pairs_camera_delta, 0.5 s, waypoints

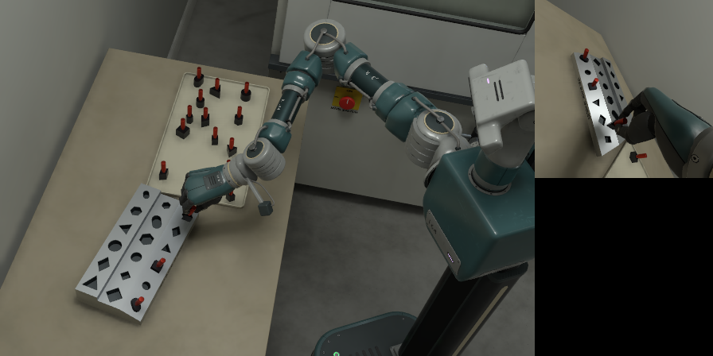R -171 71 1572, -40 44 81, -87 11 -49, 1, tips 16 34 124, 16 57 125, 7 44 67, -10 41 60, -21 40 54. Base. Camera 2213, 10 -61 -79

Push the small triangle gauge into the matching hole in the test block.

position x=-31 y=+61 z=-27 rotation rx=+0.8 ry=-3.9 rz=-2.1 grip=-1 thumb thumb_x=+1 thumb_y=+6 thumb_z=-2 index index_x=+1 index_y=-6 index_z=-2 middle middle_x=+0 middle_y=+0 middle_z=+1 ring ring_x=+0 ring_y=+0 ring_z=+1 little little_x=+0 little_y=-1 little_z=+0 | base forward=+0 left=+0 turn_left=+0.0
